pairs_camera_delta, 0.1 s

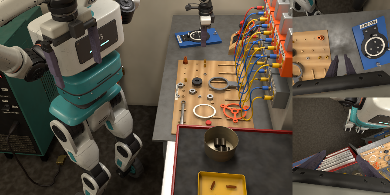R -187 -76 866, 7 75 66, 63 -54 55, 128. L 299 -286 1613, 7 75 66, 7 -66 74, 25. Base. Camera 954, -7 -75 -66

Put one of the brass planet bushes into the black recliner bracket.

R: position x=+0 y=+0 z=+0 rotation rx=+0.0 ry=+0.0 rz=+0.0 | L: position x=+1 y=+38 z=-30 rotation rx=+0.1 ry=+1.1 rz=+1.0 grip=-2 | base forward=+0 left=+0 turn_left=+0.0
